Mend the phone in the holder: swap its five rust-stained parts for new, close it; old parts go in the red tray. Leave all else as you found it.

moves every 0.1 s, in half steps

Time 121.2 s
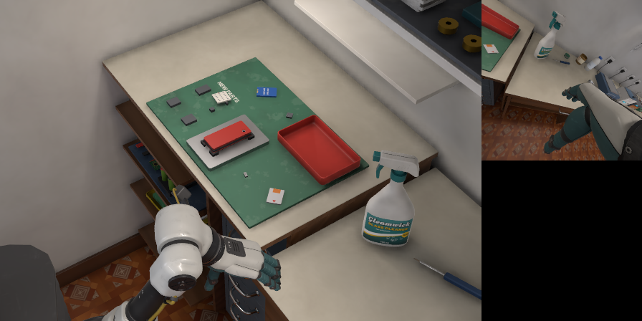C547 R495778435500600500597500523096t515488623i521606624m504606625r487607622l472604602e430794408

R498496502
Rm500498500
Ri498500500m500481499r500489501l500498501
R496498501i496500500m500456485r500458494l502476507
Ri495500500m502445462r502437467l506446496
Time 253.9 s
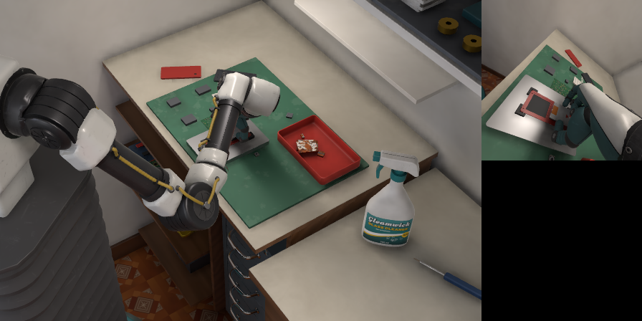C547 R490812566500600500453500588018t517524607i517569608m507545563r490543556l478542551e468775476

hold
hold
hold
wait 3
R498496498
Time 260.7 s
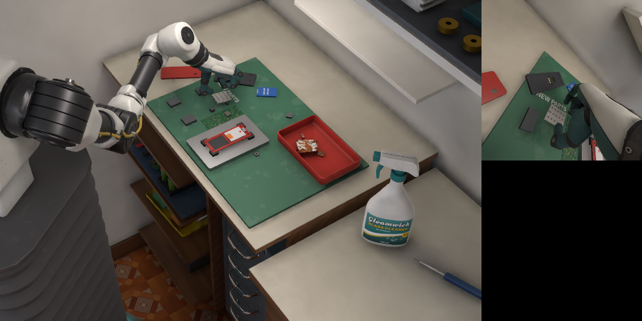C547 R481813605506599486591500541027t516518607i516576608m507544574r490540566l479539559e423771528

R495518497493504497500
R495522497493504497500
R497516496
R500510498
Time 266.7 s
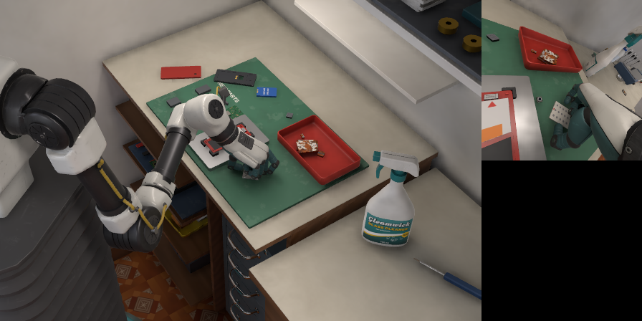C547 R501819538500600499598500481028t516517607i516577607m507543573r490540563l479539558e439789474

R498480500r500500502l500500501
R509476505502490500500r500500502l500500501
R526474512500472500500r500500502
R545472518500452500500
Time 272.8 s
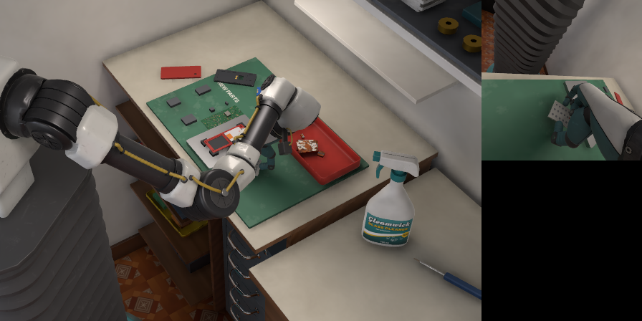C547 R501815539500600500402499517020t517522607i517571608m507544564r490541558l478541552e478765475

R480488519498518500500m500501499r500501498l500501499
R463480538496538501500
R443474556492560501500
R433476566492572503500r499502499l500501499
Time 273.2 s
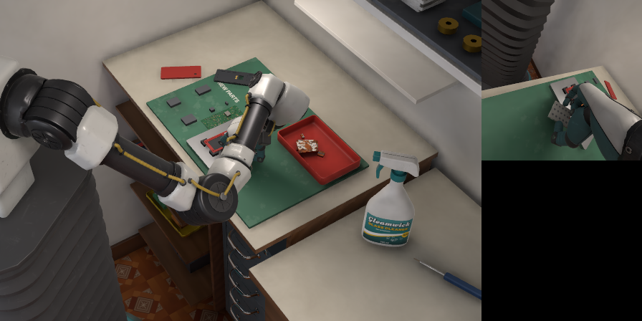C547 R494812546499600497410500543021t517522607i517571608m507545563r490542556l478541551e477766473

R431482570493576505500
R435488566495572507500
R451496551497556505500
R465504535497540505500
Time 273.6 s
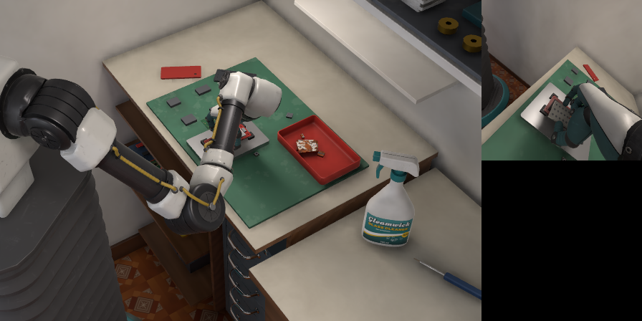C547 R482810557494600495436500577021t517522607i517571608m507545563r490543556l478542551e471772472

R478510519498524502500
R487512510500514502500
R493508505
hold
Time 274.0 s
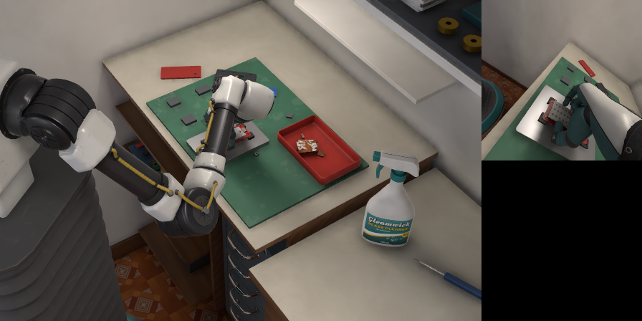C547 R480813559492600495443500582021t517522607i517571608m507545563r490543556l478542551e467775472

hold
hold
R498500500504500497500
R498504498508500497500
R498508498
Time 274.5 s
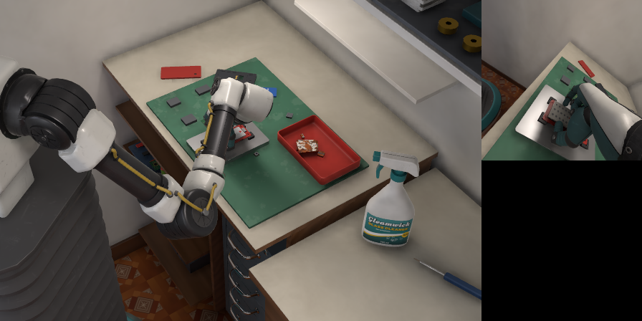C547 R480814560493600498443498582021t517522607i517571608m507545563r490543556l478542551e467775471

R498508498504500499500
R498504498
hold
R497502496
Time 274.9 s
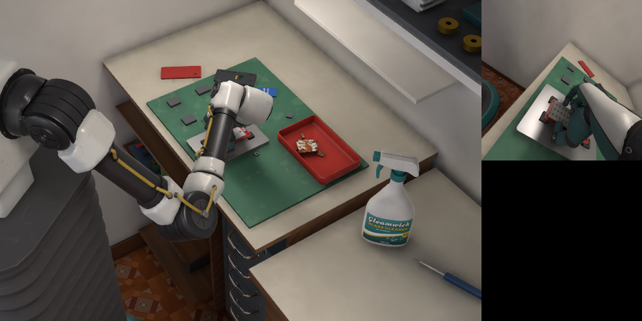C547 R480814559493600499443497582021t517522607i517571608m507545563r490543556l478542551e467775470

hold
R497502494
hold
R497500496497500505500
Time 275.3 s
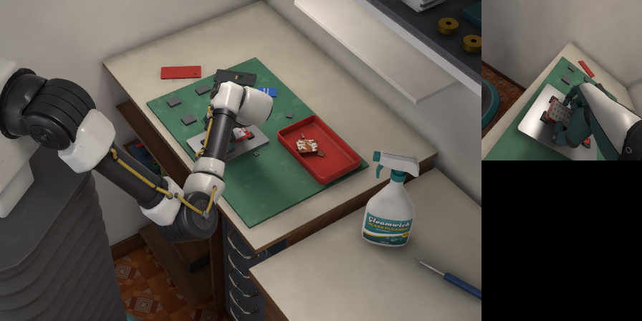C547 R480814559493600499443497582021t516522607i517571608m507545563r490543556l478542551e467775469

R500500498495500507500
hold
R498500500
hold
hold
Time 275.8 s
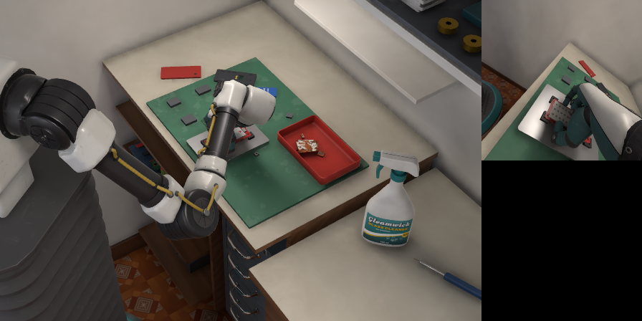C547 R480814559490599497443497582021t517522606i517571608m507545563r490543556l478542551e468775471

Rt500503499i501496498
Rt499500500i500499500
Rt500498500i500502500
Rt499496500i499503500
hold
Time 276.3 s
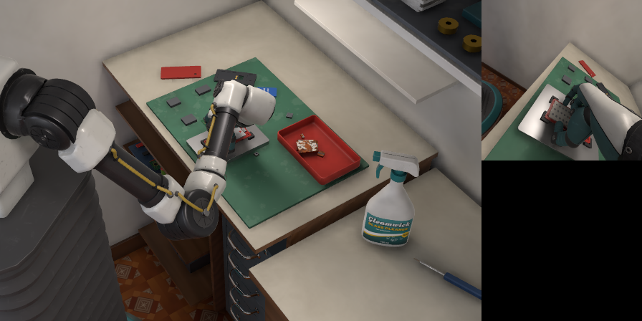C547 R480815559490599497443497582022t516521606i517573608m507545563r490543556l478542551e468775471

Rt500497501
Ri500501500
hold
R498498498t500497501
R498494498
R498486498
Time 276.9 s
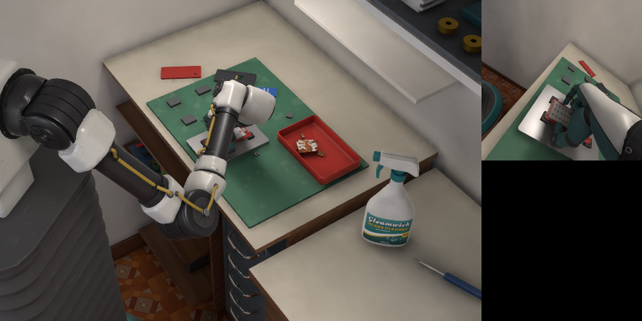C547 R480814559490599497443497582026t516518607i516575608m507545563r490543556l478542551e468775470

R498478500t500498500
R498476500t500501500m500499504r500498504l501498502
Rm500499507r500499503l500499502
R498492500m500498507r500498507l500499504
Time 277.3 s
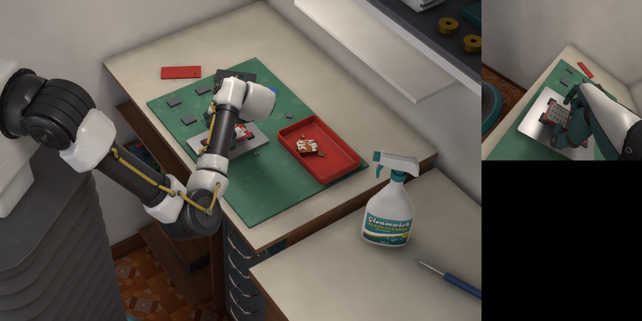C547 R480811559490599497443497582026t516518607i516575608m507544567r490542558l478541552e469773470

Rt500501499m500500506r500500504l500499503
Rm500500504r500500504l501498505
R499496504500504500500t501506500i501494500m499501503r500499504l501498505
R500492516500524498500t501507500i500498499l501499504
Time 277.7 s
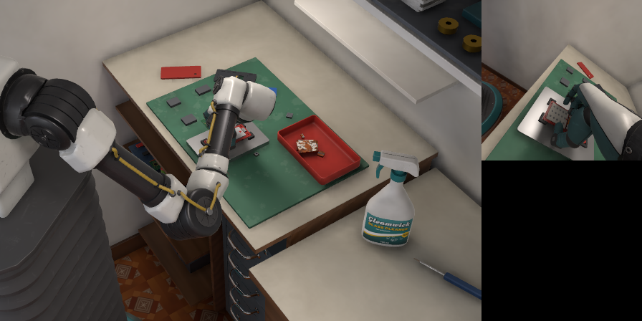C547 R480811559490599497444497583023t516520606i517574608m506543573r490541564l478539558e469773470

R502488530499548496500t500502500i500497499m499500500r500499501l501500501
R504486542499568496500t501506500i501495500m500500501r500500501l500500501
R506488546501574494500t501506500i501495500
R505492550501578494500t500502500i500495500
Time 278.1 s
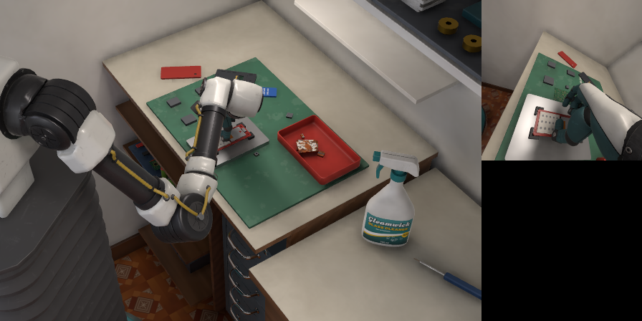C547 R482809566492600500478498598013t517527607i518568608m506543574r490540566l478539560e463778471

R505496550499578494500t500501500i500496500
R505498550497578494500
R507502550497578494500t500502500
R507506550495578495500t500500499i500498499l501500499
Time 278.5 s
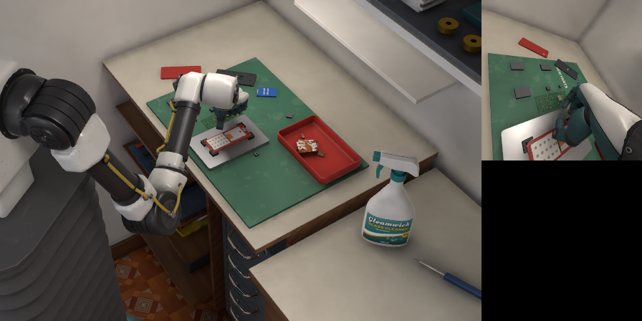C547 R483809575495600503529499596010t517528607i518564608m506543574r490540566l478539560e445786483

R507510550495576495500t500502498i501496498m500500498r500500498l501501498
R507512548495574495500t500500499i500499500m501500500r501500500l501500500
R504514546495570495500t500502499i500497499m500500499r500500499l500500499
R503514538495560495500t500500501i499502501m500500501r500500501l500500501
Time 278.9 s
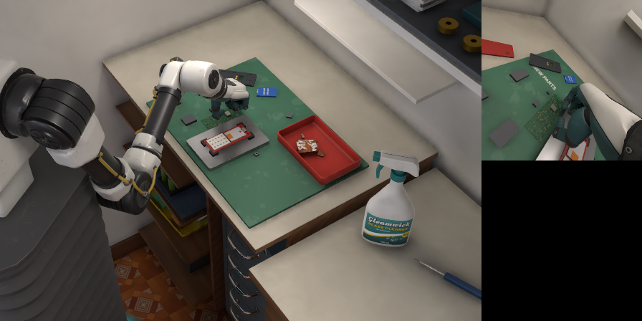C547 R485812584498600501570500571008t517530605i518562607m507543573r490540566l479539559e431787500

R502512530495546497500i500502501
R500506516498526498500
hold
hold
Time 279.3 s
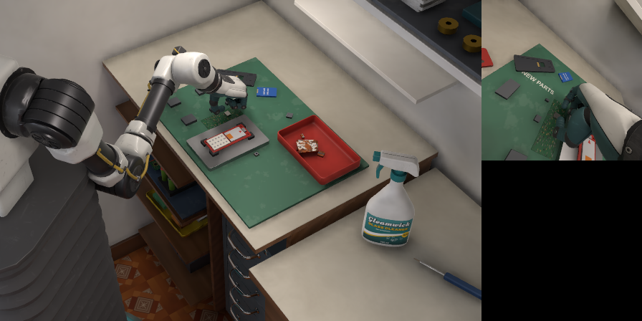C547 R486814588499600500584501555008t517530606i518564608m506543574r490540566l479539560e427784507

hold
hold
R498506498
R499516496
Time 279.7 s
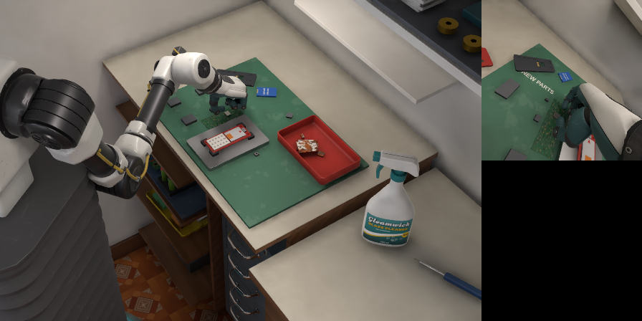C547 R486814588500600500583500555008t517530606i518564608m506543574r490540566l479539560e427784507

R501522496
R499518496
R498512498
R498506498
